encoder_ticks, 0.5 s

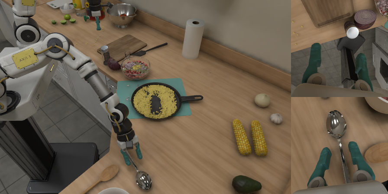R joints -27 68 -45 89 23 19 47, 562 -330 70, 27 -52 -81, -85 -52 5, 37. L joints 26 13 -15 113 4 55 -31, 346 414 250, 0 0 -100, 21 -98 0, 72. Torso joints 805. Camera 601 -722 824, 1 69 -72, 100 -1 0
1746,2825,1532,3064,2314,2266,2583,37,2347,2193,1881,3331,2093,2672,1695,72,805

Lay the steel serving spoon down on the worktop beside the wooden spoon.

1629,2709,1462,3173,2285,2316,2593,72,2346,2194,1881,3330,2093,2673,1696,72,805
